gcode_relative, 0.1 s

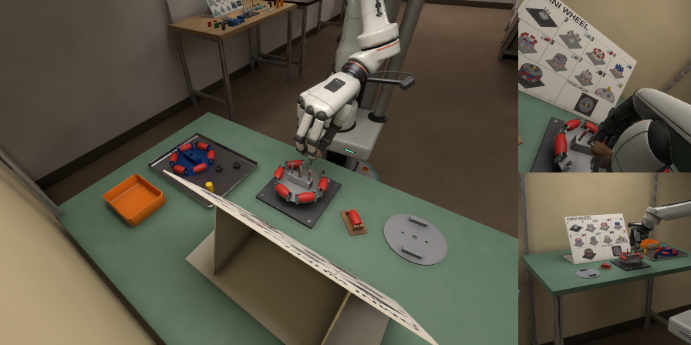R 570 76 126, 24 -11 -96, 88 -38 26, 18, tips 21 46 176, 33 85 178, 9 85 178, -14 60 79, -31 59 72. Camera 1068 231 555, -59 -40 -71, -52 85 -5

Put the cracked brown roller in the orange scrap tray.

G91 G1 X12.7 Y-16.7 Z4.6 A0.0 B0.0 C-0.6 S3.2
